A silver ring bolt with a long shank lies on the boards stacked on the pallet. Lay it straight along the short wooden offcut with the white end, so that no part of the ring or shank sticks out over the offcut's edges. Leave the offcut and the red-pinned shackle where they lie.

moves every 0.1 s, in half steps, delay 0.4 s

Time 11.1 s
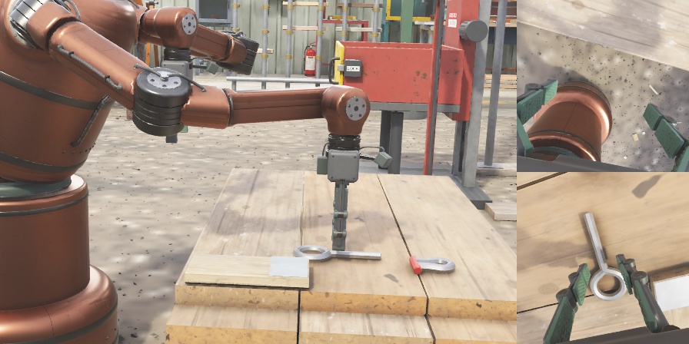C512 R543606610500600500492500400049e455536594 L453568682500600500494500400138e485523763

hold
R498498499500500500460
R498498499500500500460
R500498500500500500460
R500498500500500500460
R500498500500500500463
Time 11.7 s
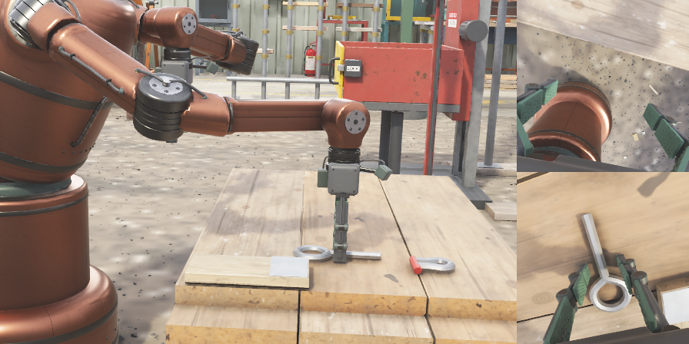C512 R544611610500600500492500400049e455539597 L453568682500600500494500400138e485523763

hold
hold
hold
hold
R500488500
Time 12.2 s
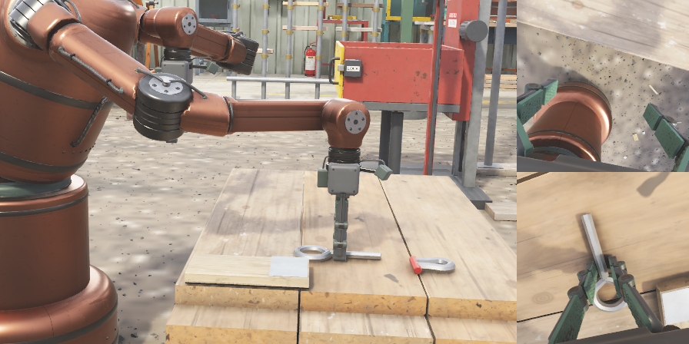C512 R543611610500600500492500400024e455539596 L453568682500600500494500400138e485523763

R500470500
R498442499
R496414498
R476404484
R452410466
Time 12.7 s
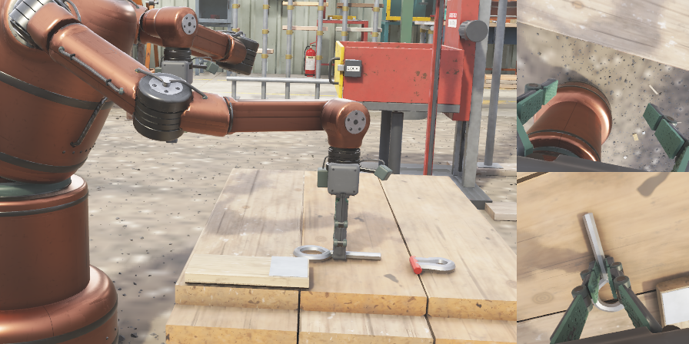C512 R543611610500600500492500400014e455539596 L453568682500600500494500400138e485523763

R424434446e436474416
R407460431
R396482426501498503500
R392492424
R392498424
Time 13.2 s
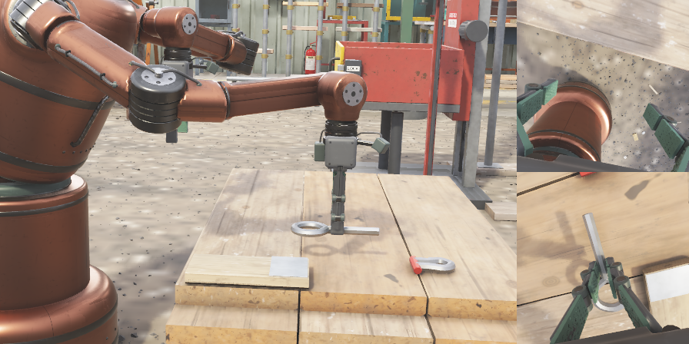C512 R540595608501600500492500400014e452534590 L453568682500600500494500400138e485523763

R392498424
R398504427
R406512433
R426524447
R450534465499498502500
